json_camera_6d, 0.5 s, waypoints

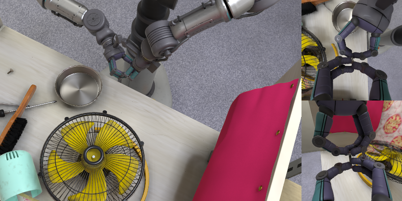R -59 -64 854, 52 85 -12, -74 37 -56, 0, tips 0 -6 84, 8 4 85, -8 5 85. L -50 -70 843, -43 37 82, 52 -65 56, 0, tips 0 6 84, 8 -6 85, -8 -1 83. Camera 913, 15 -44 -89
{"right": {"position": [-0.059, -0.064, 0.854], "rotation": [0.427, -0.379, -0.821, -0.743, 0.371, -0.557], "gripper": 0.000, "thumb": [0.000, -0.006, 0.084], "index": [0.008, 0.004, 0.085], "middle": [-0.008, 0.005, 0.085]}, "left": {"position": [-0.050, -0.070, 0.843], "rotation": [-0.740, -0.667, -0.086, 0.516, -0.645, 0.563], "gripper": 0.000, "thumb": [0.000, 0.006, 0.084], "index": [0.008, -0.006, 0.085], "middle": [-0.008, -0.001, 0.083]}}

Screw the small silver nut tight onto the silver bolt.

{"right": {"position": [-0.058, -0.064, 0.854], "rotation": [0.427, -0.379, -0.821, -0.743, 0.371, -0.558], "gripper": 0.000, "thumb": [0.000, 0.006, 0.075], "index": [0.008, -0.004, 0.081], "middle": [-0.008, -0.008, 0.073]}, "left": {"position": [-0.054, -0.070, 0.842], "rotation": [0.099, -0.887, 0.451, 0.896, 0.277, 0.346], "gripper": 0.000, "thumb": [0.000, 0.001, 0.081], "index": [0.008, 0.002, 0.081], "middle": [-0.008, 0.001, 0.082]}}
